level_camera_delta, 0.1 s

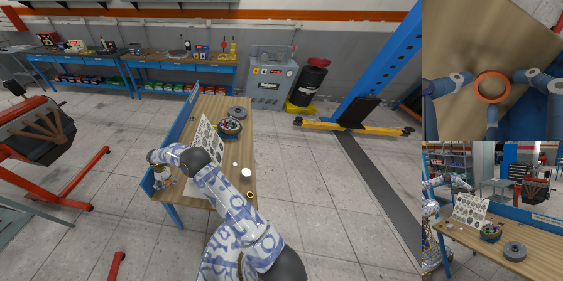R -269 786 413, -1 100 0, -99 -1 17, 64, tips 0 -40 142, 35 20 142, -35 20 142. Base. Head 9 46. Camera 1616, 0 72 70, 100 0 0

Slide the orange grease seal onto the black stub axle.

R500506500500500500490t500506493i495498495m504498494 B500500500
